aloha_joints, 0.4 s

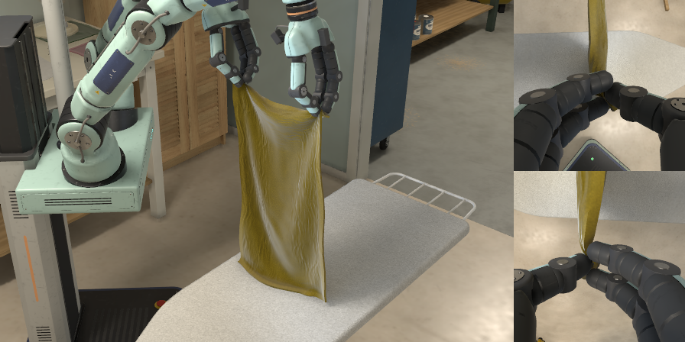R joints 7 27 -18 36 -52 117 -112, 611 -569 1357, 22 -13 -97, 70 71 6, 0, tips 0 -20 174, 15 -3 175, -15 -3 175. L joints -62 55 5 36 -42 88 83, 460 -417 1356, 29 -46 -84, -72 -68 12, 0, tips 0 18 174, 15 5 175, -15 -1 176. Torso joints 555. Camera 419 -1880 1950, 4 87 -49, 100 -5 0
[-1.076, 0.964, 0.086, 0.636, -0.730, 1.535, 1.445, 0.00, 0.000, 0.018, 0.174, 0.015, 0.005, 0.175, -0.015, -0.001, 0.176, 0.125, 0.465, -0.312, 0.635, -0.900, 2.044, -1.951, 0.00, 0.000, -0.020, 0.174, 0.015, -0.003, 0.175, -0.015, -0.003, 0.175, 0.555]

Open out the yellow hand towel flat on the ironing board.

[-1.075, 0.962, 0.086, 0.638, -0.729, 1.534, 1.446, 0.00, 0.000, 0.011, 0.172, 0.015, 0.008, 0.173, -0.015, 0.005, 0.173, 0.123, 0.463, -0.312, 0.637, -0.901, 2.043, -1.951, 0.00, 0.000, 0.001, 0.164, 0.015, -0.019, 0.165, -0.015, -0.018, 0.166, 0.556]
